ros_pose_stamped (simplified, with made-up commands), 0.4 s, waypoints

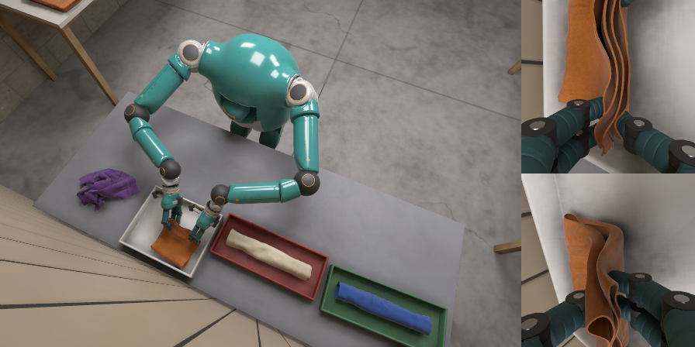R 673 -31 61, 66 21 -72, -74 1 -68, 0, tips 0 -9 147, 12 7 148, -12 8 148. L 675 79 58, 65 -21 -73, -74 2 -67, 0, tips 0 10 146, 12 -5 148, -12 -5 148. Base. Camera 766 370 1116, -39 -16 -91, -43 90 2
right_pose: {position: {x: 0.6728, y: -0.0313, z: 0.0607}, orientation: {x: -0.680, y: 0.630, z: -0.184, w: 0.327}}
right_gripper: {position: 0.0000}
right_thumb: {thumb_x: 0.0000, thumb_y: -0.0093, thumb_z: 0.1468}
right_index: {index_x: 0.0115, index_y: 0.0066, index_z: 0.1476}
right_middle: {middle_x: -0.0115, middle_y: 0.0079, middle_z: 0.1482}
left_pose: {position: {x: 0.6753, y: 0.0787, z: 0.0577}, orientation: {x: -0.626, y: 0.689, z: -0.317, w: 0.184}}
left_gripper: {position: 0.0000}
left_thumb: {thumb_x: 0.0000, thumb_y: 0.0101, thumb_z: 0.1460}
left_index: {index_x: 0.0115, index_y: -0.0051, index_z: 0.1478}
left_middle: {middle_x: -0.0115, middle_y: -0.0051, middle_z: 0.1476}
base: {forward: 0.0000, left: 0.0000, turn_left: 0.000}

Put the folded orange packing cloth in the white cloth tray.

right_pose: {position: {x: 0.6646, y: -0.0318, z: 0.0525}, orientation: {x: -0.678, y: 0.628, z: -0.188, w: 0.332}}
right_thumb: {thumb_x: 0.0000, thumb_y: 0.0055, thumb_z: 0.1401}
right_index: {index_x: 0.0115, index_y: -0.0036, index_z: 0.1430}
right_middle: {middle_x: -0.0115, middle_y: -0.0033, middle_z: 0.1433}
left_pose: {position: {x: 0.6683, y: 0.0790, z: 0.0498}, orientation: {x: -0.623, y: 0.687, z: -0.323, w: 0.190}}
left_thumb: {thumb_x: 0.0000, thumb_y: -0.0033, thumb_z: 0.1402}
left_index: {index_x: 0.0115, index_y: 0.0064, index_z: 0.1427}
left_middle: {middle_x: -0.0115, middle_y: 0.0063, middle_z: 0.1422}
base: {forward: -0.0001, left: -0.0001, turn_left: 0.000}
